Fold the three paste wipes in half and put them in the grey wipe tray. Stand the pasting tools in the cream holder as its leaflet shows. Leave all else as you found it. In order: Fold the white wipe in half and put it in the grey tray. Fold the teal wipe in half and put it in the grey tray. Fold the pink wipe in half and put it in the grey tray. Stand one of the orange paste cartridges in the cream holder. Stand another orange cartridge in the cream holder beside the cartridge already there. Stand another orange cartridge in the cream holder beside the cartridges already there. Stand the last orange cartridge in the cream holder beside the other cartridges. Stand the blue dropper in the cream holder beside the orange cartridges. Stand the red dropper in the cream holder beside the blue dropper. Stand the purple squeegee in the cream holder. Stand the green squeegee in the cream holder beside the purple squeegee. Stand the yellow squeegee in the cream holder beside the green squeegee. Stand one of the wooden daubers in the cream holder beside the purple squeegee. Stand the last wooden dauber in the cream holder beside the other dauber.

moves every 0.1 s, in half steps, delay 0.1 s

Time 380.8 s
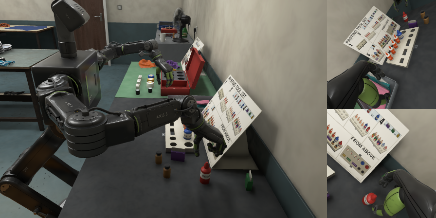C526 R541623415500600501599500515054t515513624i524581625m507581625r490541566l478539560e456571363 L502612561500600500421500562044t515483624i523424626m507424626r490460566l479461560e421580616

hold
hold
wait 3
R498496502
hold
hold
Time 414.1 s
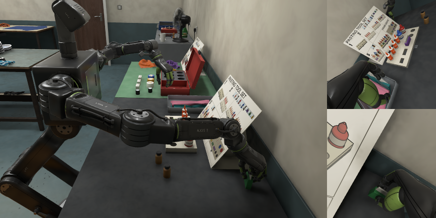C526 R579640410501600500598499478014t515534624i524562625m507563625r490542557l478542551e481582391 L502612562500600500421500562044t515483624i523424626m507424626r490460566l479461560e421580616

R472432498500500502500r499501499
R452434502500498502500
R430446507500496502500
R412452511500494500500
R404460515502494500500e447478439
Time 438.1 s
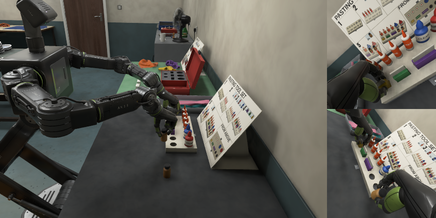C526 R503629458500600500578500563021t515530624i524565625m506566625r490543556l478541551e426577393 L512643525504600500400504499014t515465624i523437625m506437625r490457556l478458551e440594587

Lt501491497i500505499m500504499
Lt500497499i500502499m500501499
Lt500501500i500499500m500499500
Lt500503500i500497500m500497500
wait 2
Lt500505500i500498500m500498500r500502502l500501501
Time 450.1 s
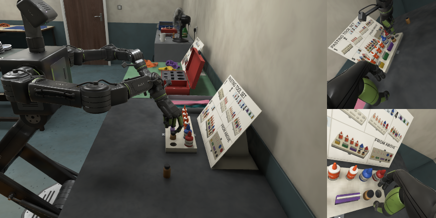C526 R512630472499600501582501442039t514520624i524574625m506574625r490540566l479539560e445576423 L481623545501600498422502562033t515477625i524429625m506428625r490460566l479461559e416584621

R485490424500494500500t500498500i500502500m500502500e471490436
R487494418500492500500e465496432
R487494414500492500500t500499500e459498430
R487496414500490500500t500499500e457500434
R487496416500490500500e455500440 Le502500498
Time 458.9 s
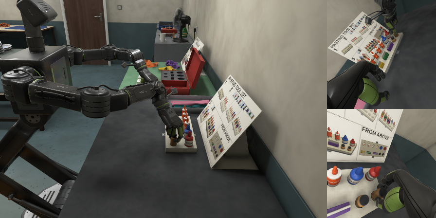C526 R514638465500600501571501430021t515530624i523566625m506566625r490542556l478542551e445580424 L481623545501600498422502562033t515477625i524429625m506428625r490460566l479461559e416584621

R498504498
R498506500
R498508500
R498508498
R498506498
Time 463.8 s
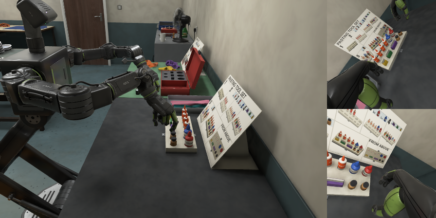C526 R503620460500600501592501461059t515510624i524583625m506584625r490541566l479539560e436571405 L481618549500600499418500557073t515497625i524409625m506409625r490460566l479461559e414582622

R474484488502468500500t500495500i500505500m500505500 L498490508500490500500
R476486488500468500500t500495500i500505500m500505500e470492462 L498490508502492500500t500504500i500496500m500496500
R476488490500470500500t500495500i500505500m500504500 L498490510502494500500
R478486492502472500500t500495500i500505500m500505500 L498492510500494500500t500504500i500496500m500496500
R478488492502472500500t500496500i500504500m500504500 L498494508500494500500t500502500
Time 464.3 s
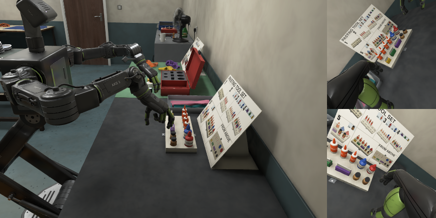C526 R497617457499600501599501488074t515502625i524591625m506591625r490541566l479539560e429570396 L481616552500600500414500551084t515503625i524404625m506404625r490460566l479461559e414581623

R480488492500472500500t500494500i500505500m500506500 L498492508500494500500t500503500i500497500m500496500
R480490492500472500500i500504500 L498492508500494500500
R480490492502472500500t500495500i500505500m500506500 L498492508500492500500t500503500i500497500m500497500
R480490492502472500500i500504500 L498492508500492500500m500498500
R482492494500472500500t500496500i500505500m500505500 L498492510500494500500t500503499i500497500m500497500
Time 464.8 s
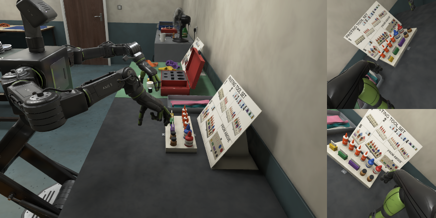C526 R491614455499600501598501517092t515494624i524600625m506600625r490541566l479539560e421571388 L481615554500600500410500545094t515508624i524398625m507399625r490460566l479461559e412580624

R484494496500474500500 L498492508500496500500
R484496496502476500500t501496499i500502500m500503500 L498494508500496500500m500498500
R488496496502480500500 L498494506500496500500
R490496496500486500500 L498494504t501501500
R494498498500492500500
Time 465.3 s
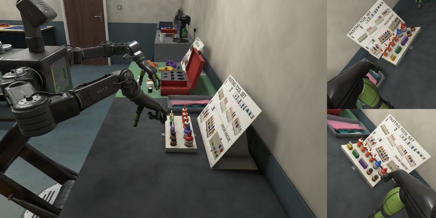C526 R488613454499600501593501537096t515490624i524603625m506604625r490541566l479539560e417572384 L481614556500600500409500541096t515510624i524398626m507396625r490460566l479461559e412579624

hold
hold
hold
hold
hold
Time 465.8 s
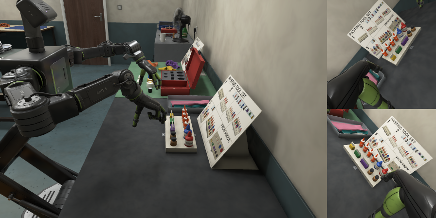C526 R488614454499600501593501538096t515489623i524602625m506604625r490541566l479539560e416572384 L481613556500600500409500541096t515511624i524398626m507396625r490460566l479461559e412579624

hold
hold
hold
hold
hold
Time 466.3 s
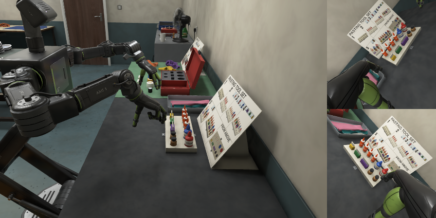C526 R488614454499600501593501538096t515489623i524602625m506604625r490541566l479539560e416572384 L481613556500600500409500541096t515511624i524398626m507396625r490460566l479461559e412579624

done
